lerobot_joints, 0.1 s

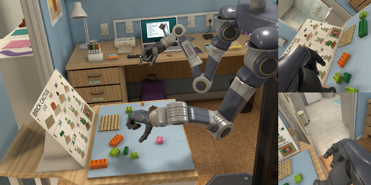R joints 5 26 20 124 19 -102 44, 488 -244 1038, 42 62 -67, 76 -64 -11, 36, tips 15 12 125, 15 82 125, 6 44 74, -10 40 66, -22 39 60. L joints 3 32 32 95 41 -96 -75, 557 253 956, 45 -12 -89, -56 74 -38, 36, tips 15 -11 125, 15 -82 125, 6 -44 74, -10 -40 66, -22 -39 60. Torso joints 571. Base. Camera 518 1197 1606, 1 -89 -45, -100 3 -8
{"right_j1.pos": 5.0, "right_j2.pos": 26.4, "right_j3.pos": 20.4, "right_j4.pos": 124.4, "right_j5.pos": 18.8, "right_j6.pos": -102.4, "right_j7.pos": 44.4, "right_grip.pos": 38, "right_thumb_x.pos": 15.2, "right_thumb_y.pos": 11.5, "right_thumb_z.pos": 124.6, "right_index_x.pos": 15.2, "right_index_y.pos": 81.9, "right_index_z.pos": 125.5, "right_middle_x.pos": 5.9, "right_middle_y.pos": 43.6, "right_middle_z.pos": 74.3, "right_ring_x.pos": -10.2, "right_ring_y.pos": 40.5, "right_ring_z.pos": 65.9, "right_little_x.pos": -21.6, "right_little_y.pos": 39.1, "right_little_z.pos": 59.8, "left_j1.pos": 2.6, "left_j2.pos": 32.5, "left_j3.pos": 31.9, "left_j4.pos": 94.5, "left_j5.pos": 40.7, "left_j6.pos": -95.8, "left_j7.pos": -74.9, "left_grip.pos": 38, "left_thumb_x.pos": 15.2, "left_thumb_y.pos": -11.5, "left_thumb_z.pos": 124.5, "left_index_x.pos": 15.3, "left_index_y.pos": -81.9, "left_index_z.pos": 125.4, "left_middle_x.pos": 6.1, "left_middle_y.pos": -43.7, "left_middle_z.pos": 74.3, "left_ring_x.pos": -10.2, "left_ring_y.pos": -40.3, "left_ring_z.pos": 65.9, "left_little_x.pos": -21.6, "left_little_y.pos": -39.1, "left_little_z.pos": 59.8, "t1.pos": 570.8, "forward.pos": 0.0, "left.pos": 0.0, "turn_left.pos": 0.0}

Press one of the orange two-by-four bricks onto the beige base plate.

{"right_j1.pos": 5.0, "right_j2.pos": 26.4, "right_j3.pos": 20.4, "right_j4.pos": 124.4, "right_j5.pos": 18.8, "right_j6.pos": -102.5, "right_j7.pos": 44.4, "right_grip.pos": 38, "right_thumb_x.pos": 15.2, "right_thumb_y.pos": 11.8, "right_thumb_z.pos": 124.6, "right_index_x.pos": 15.5, "right_index_y.pos": 81.4, "right_index_z.pos": 125.4, "right_middle_x.pos": 5.9, "right_middle_y.pos": 43.6, "right_middle_z.pos": 74.2, "right_ring_x.pos": -10.2, "right_ring_y.pos": 39.8, "right_ring_z.pos": 66.0, "right_little_x.pos": -20.8, "right_little_y.pos": 38.7, "right_little_z.pos": 59.4, "left_j1.pos": 5.6, "left_j2.pos": 38.2, "left_j3.pos": 27.8, "left_j4.pos": 84.9, "left_j5.pos": 38.1, "left_j6.pos": -95.2, "left_j7.pos": -84.0, "left_grip.pos": 38, "left_thumb_x.pos": 15.2, "left_thumb_y.pos": -12.2, "left_thumb_z.pos": 124.5, "left_index_x.pos": 15.2, "left_index_y.pos": -81.3, "left_index_z.pos": 125.5, "left_middle_x.pos": 6.6, "left_middle_y.pos": -43.3, "left_middle_z.pos": 75.0, "left_ring_x.pos": -10.2, "left_ring_y.pos": -40.5, "left_ring_z.pos": 65.8, "left_little_x.pos": -20.8, "left_little_y.pos": -38.7, "left_little_z.pos": 59.4, "t1.pos": 570.8, "forward.pos": -0.2, "left.pos": 0.3, "turn_left.pos": 0.0}
